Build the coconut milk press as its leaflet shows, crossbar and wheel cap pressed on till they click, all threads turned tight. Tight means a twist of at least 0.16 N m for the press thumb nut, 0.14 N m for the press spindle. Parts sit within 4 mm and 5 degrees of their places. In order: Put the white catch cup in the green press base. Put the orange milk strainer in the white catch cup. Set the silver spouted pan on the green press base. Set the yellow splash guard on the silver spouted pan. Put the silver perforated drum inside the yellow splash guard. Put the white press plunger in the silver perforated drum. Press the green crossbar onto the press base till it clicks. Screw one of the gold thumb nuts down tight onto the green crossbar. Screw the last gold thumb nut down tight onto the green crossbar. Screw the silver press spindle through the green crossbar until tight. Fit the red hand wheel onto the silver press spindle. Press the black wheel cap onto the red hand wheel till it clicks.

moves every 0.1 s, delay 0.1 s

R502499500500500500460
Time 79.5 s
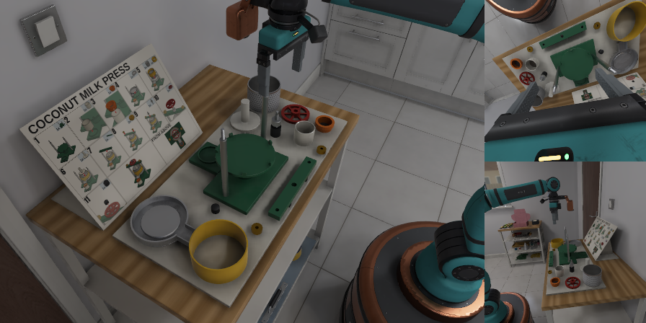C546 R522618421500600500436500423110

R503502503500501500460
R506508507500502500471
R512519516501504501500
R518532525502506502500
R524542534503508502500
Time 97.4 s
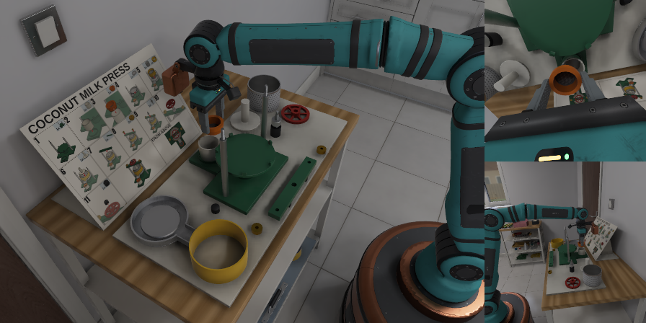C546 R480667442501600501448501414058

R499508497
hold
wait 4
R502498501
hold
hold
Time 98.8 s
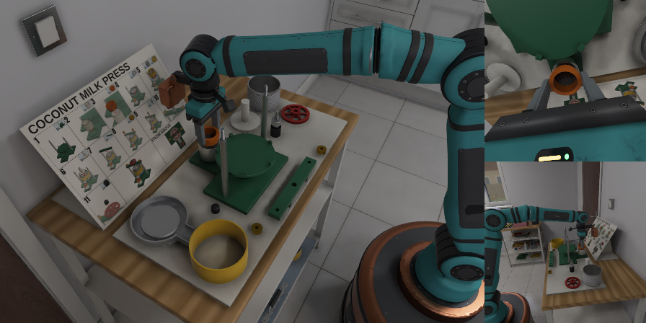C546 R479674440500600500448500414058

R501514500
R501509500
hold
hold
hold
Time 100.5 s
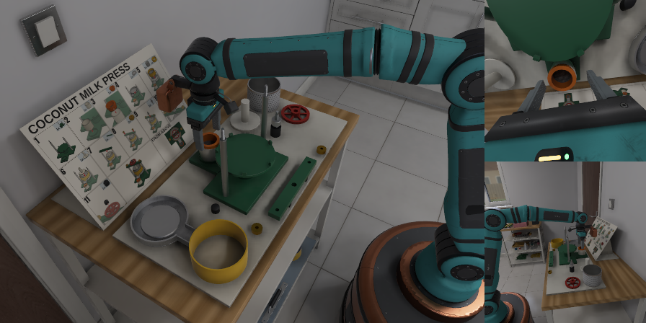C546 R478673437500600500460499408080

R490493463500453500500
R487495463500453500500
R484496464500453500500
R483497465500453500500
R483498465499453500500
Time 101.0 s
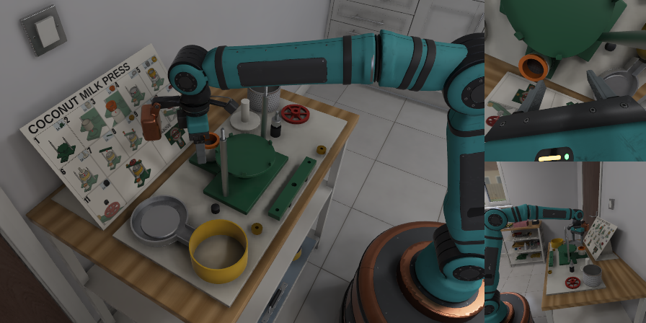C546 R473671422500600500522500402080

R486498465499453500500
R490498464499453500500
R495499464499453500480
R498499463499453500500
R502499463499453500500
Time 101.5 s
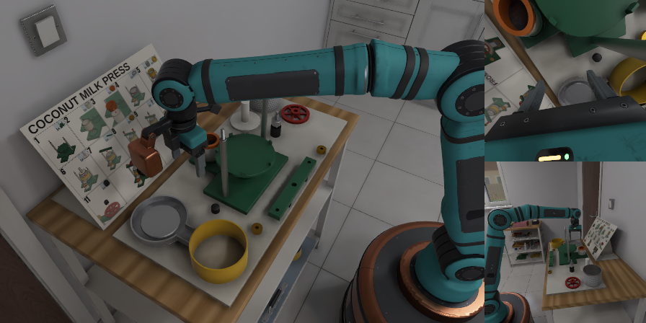C546 R468671408501600500577500436078

R506498462500453501500
R509499462500453501500
R511502463500453500500
R510506465500453500500
R507512467500453500500
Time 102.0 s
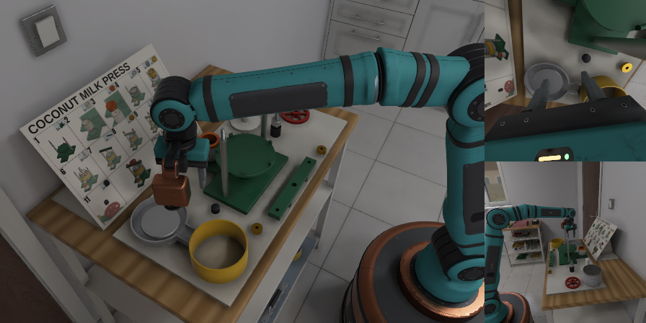C546 R469671393500600500600500496060

R504517468499453500500
R502522470499453500500
R500525472500453500500
R499526474500455500500
R499522478500461500500
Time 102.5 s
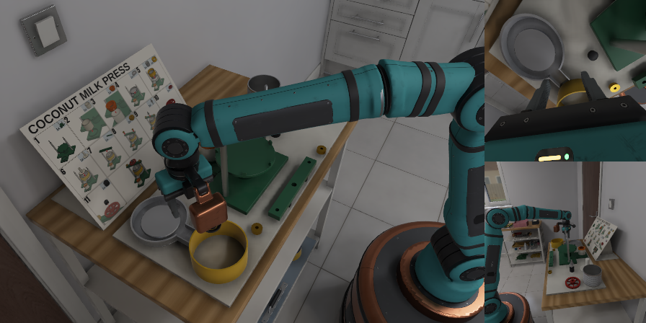C546 R470678381500600500582500557060

R499517483500470500500
R500511489500481500500
R501505494500490500500
hold
hold
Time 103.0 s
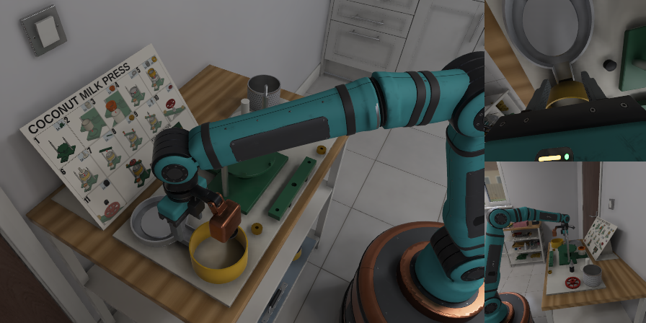C546 R470685374500600500553500585060

hold
R500503500
R499508500
R498516500
R498521500499499500500
R499521500
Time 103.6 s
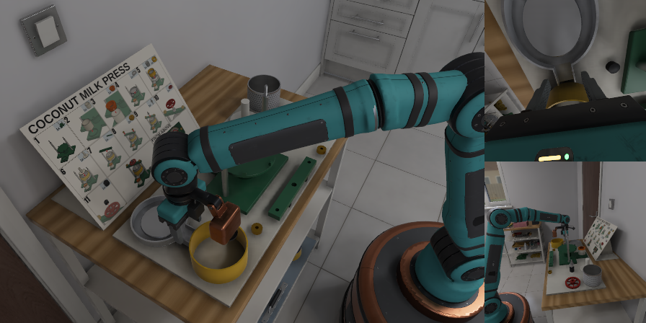C546 R469688374500600500552500585060

R500517500
R502510500500500500500
hold
hold
hold
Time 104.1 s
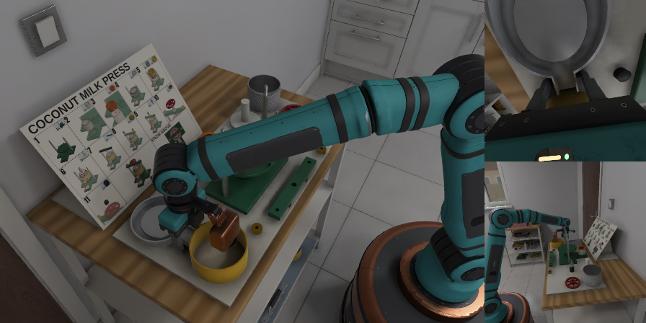C546 R469695374501600500552500586060

R501498500500500500460
R501498500500500500460
R501498500500500500460
R501498500500500500490
R501498500500500500490
R501498500500500500490
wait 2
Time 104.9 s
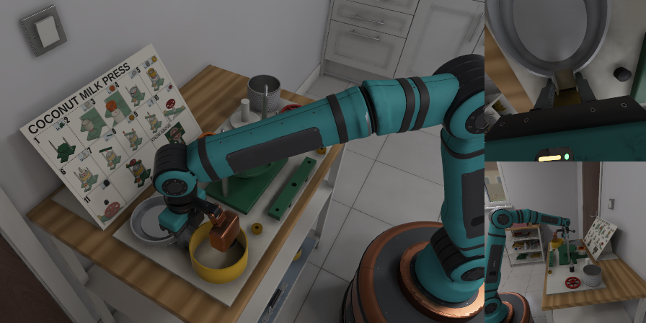C546 R469695374501600500552500586040

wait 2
R501490500
R501480500
R501463500
R501448501
R501434500
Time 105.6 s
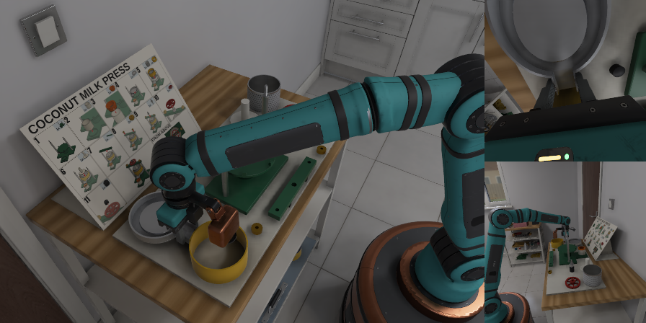C546 R469689374502600499552500586040

R501427500
R501425500
R501424501
R501424504501504501500
R501426508501510501500
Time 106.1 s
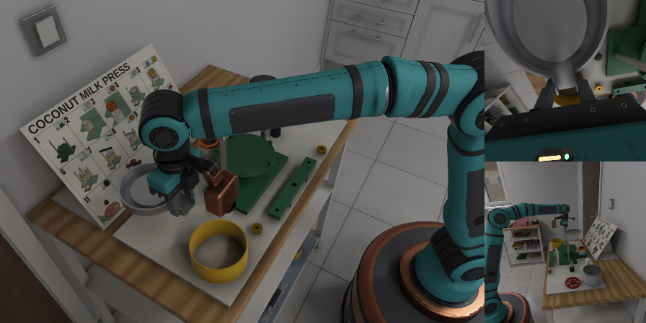C546 R469661374501600499552500586040

R500437516500522501500
R500450525500533501500
R499469532500542501500
R499483535501546501500
R500493535501547500500
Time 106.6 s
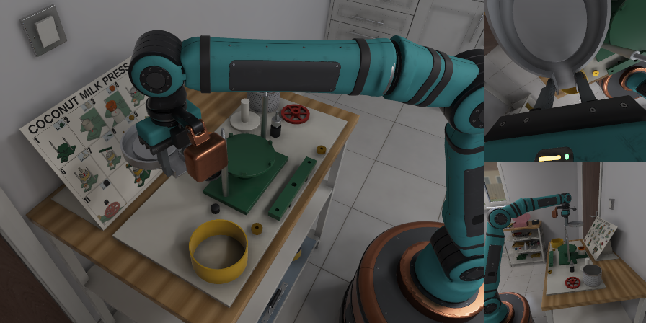C546 R468640382501600499580500561040

R499497536501548500500
R500498535501548501500
R500498536501548501500
R502498535501547501500
R504497535501547501500
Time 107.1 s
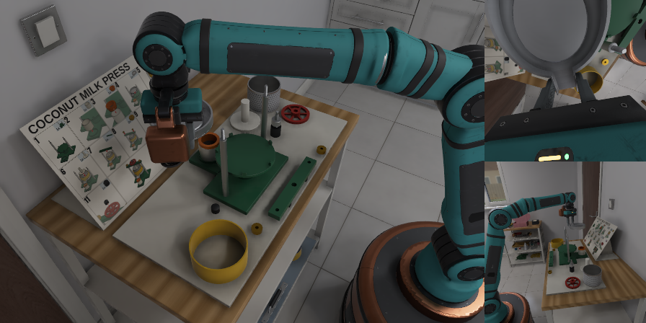C546 R468640396501600499600499498040

R506498534501547500500
R508497533501548500500
R510497533501548500500
R511497533501548500500
R514497533501547500500
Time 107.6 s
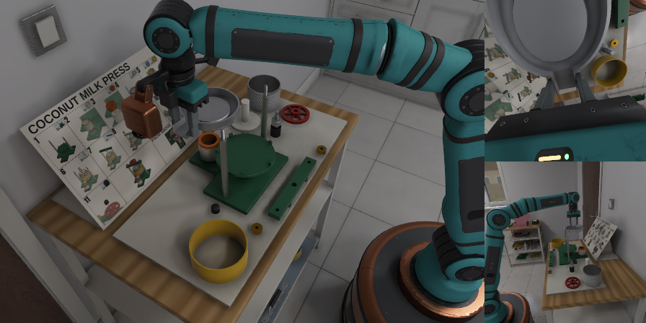C546 R470640409500600499577499437040

R516498532501547500500
R518498531501547500500
R519498530501547500500
R519498530501547499500
R520498530501547499500
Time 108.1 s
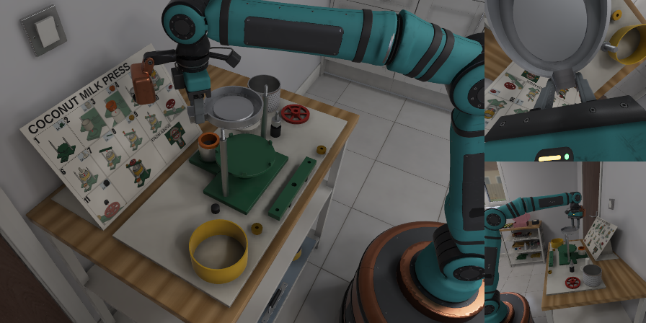C546 R476640421499600499522499403040

R520502531501548499500
R520510530501547499500
R518526526500541499500
R515544522500534499500
R510557514500522499500
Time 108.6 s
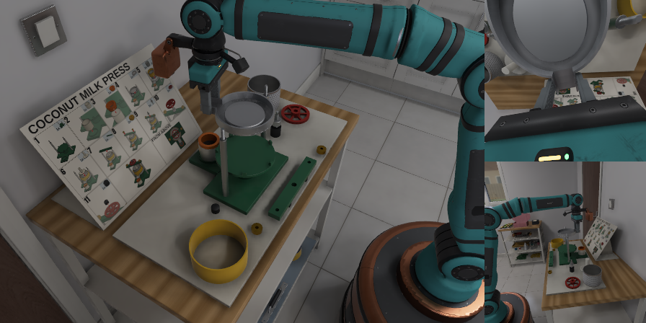C546 R483644433499600500460500408040

R506560508
R504550503
R503537500
R502520500
hold
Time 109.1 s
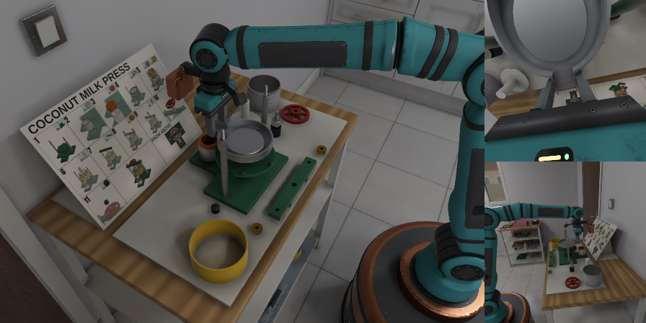C546 R485666436499600501447500415040

R501501500
hold
hold
R502498500499501499500
hold
hold
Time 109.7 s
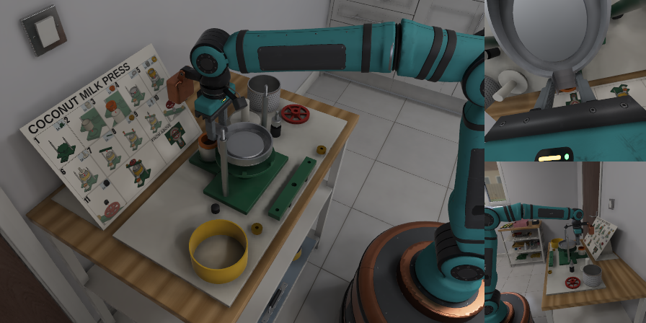C546 R485667436499600501447500415040

hold
R501503499
R501510499
R502516499
R502517500499500499500
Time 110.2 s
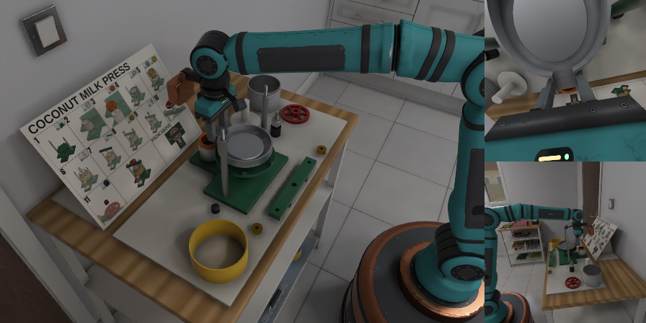C546 R485669436500600500447500415040

R502511500
hold
hold
hold
R502499500500500500520
hold
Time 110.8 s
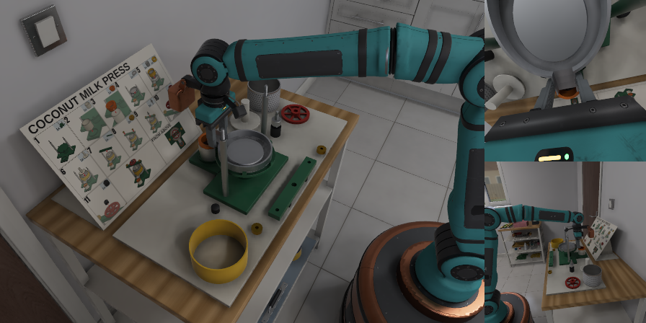C546 R485673436500600500447500415040

hold
hold
R501498500
R501490500
R501481498500499500500
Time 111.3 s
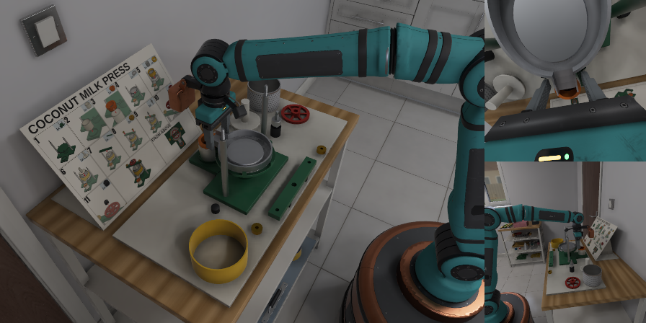C546 R485673436500600500447500415060

R500471487500494501500
R498466473500488501500
R492469455500480500500
R486477442500474500500
R479486434500470500500
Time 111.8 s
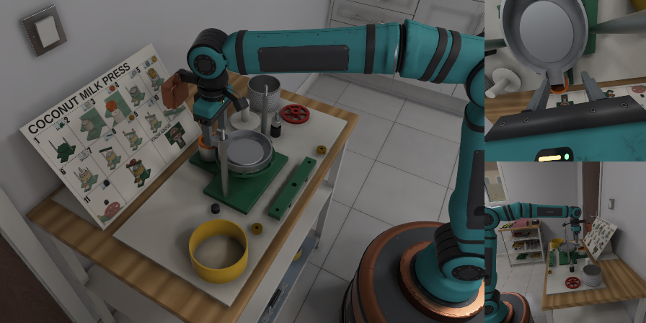C546 R483663427500600500459500409060

R478493431499468500464
R486497429499467500500
R498500428499466500500
R510506428499466500500
R516515432499466500500
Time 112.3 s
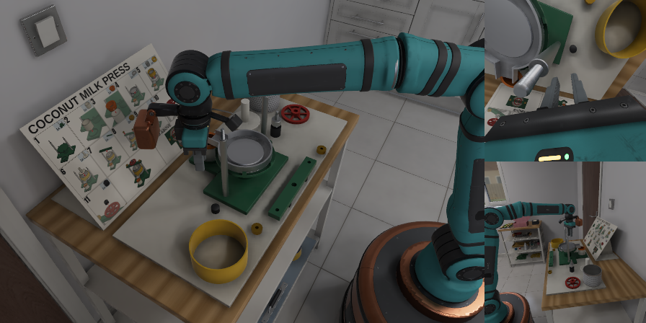C546 R477661399500600500502500400024

R514528439499468500500
R509536447499470500500
R505535459500476500500
R502529471500483500500
R502517484500490500500
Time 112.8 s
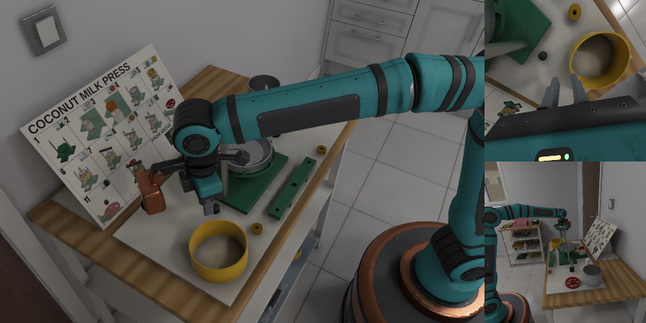C546 R481673377501600500542500409024

hold
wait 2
R501498500
hold
R501501500
R501506500499500501500
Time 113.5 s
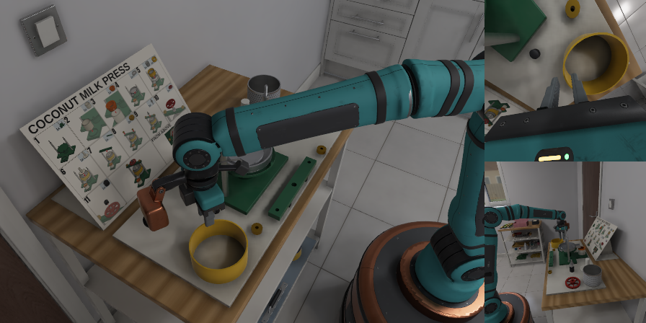C546 R481676374501600500548500412024

R501514501
R501522501
R501526501
R500524501
R501517501
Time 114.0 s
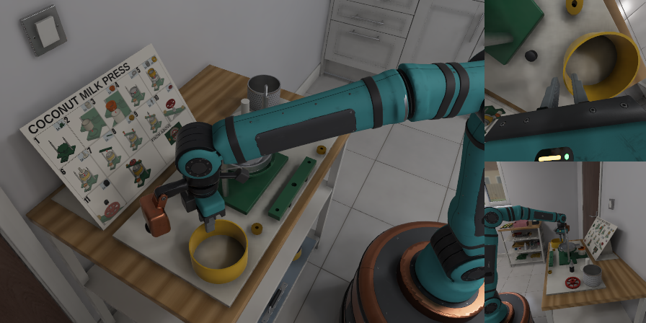C546 R480683374500600499548499412024

R501508501
hold
hold
R501499500500500500476
hold
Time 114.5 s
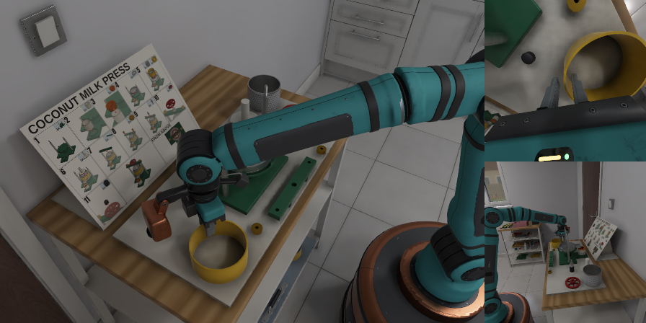C546 R480687375500600499548499412024

hold
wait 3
R501490500
R501480500
R501463500500502501500
R501448500500503501500
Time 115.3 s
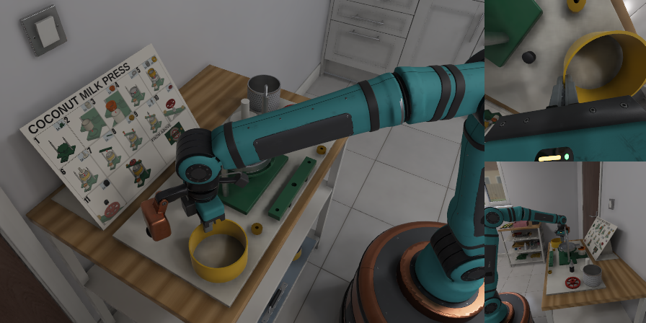C546 R480685375500600499548499412003

R502436500500505500500
R501429500500506500500
R501426500500507500500
R501425500500507500500
R502424500500507500500
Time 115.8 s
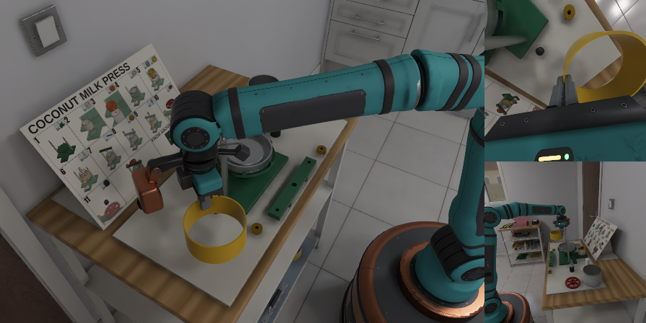C546 R480662375499600500542500409003

R502425501500506500500
R504426506500507500500
R507429514500507500500
R512440530500508500500
R517453545500509500500
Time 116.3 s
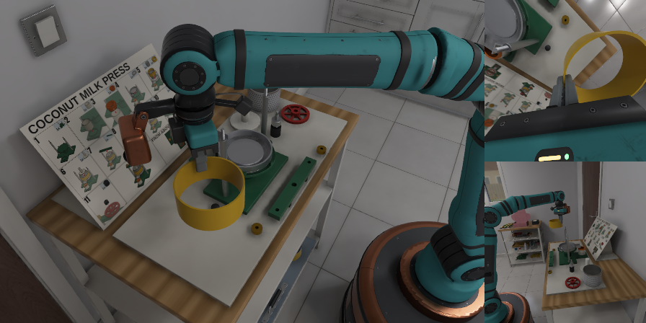C546 R481633376499600500533500406003

R521470559500509500500
R524483565500508500500
R526493569500507500500
R526497569500506500500
R526499570500506500500
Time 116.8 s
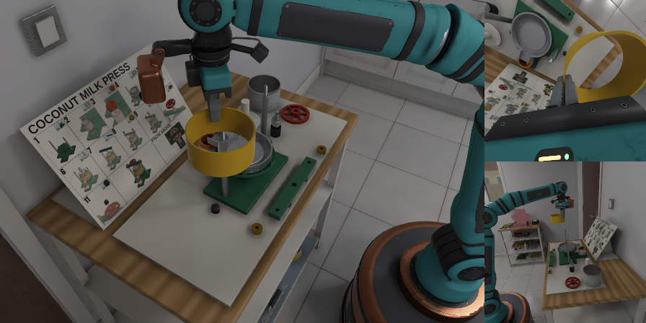C546 R488621397499600499522499403003

R526499570500507500500
R525502570501507500500
R525507568501508500500
R523520562501508500500
R520535553500508500500
